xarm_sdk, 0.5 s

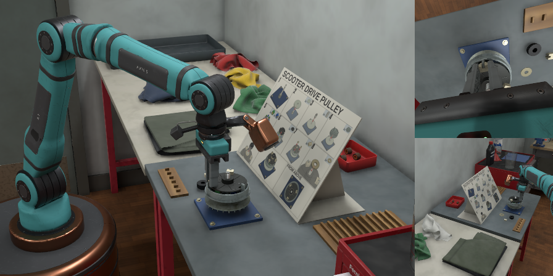R 731 -385 102, -1 0 -100, -49 87 0, 17. Base. Camera 942 -1606 786, -16 89 -42, 98 17 -1
arm.set_servo_cartesian([731.3, -384.8, 102.2, 179.8, -0.3, -150.9])
arm.set_gripper_position(132)
base.move(0.0, 0.0, 0.0)

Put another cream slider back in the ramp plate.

arm.set_servo_cartesian([731.4, -384.5, 101.2, 179.8, -0.3, -150.9])
arm.set_gripper_position(248)
base.move(0.1, 0.2, 0.0)
